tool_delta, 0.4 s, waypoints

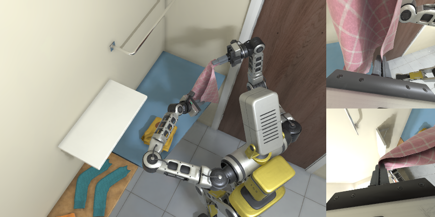R 242 1071 873, -92 25 -31, 25 97 3, 2. L 207 1338 823, 71 48 51, 53 10 -84, 2. Base. Camera 1554, 0 86 50, 100 0 0

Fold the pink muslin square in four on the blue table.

R502501498502522511499 L502481492511497510498 B500500500
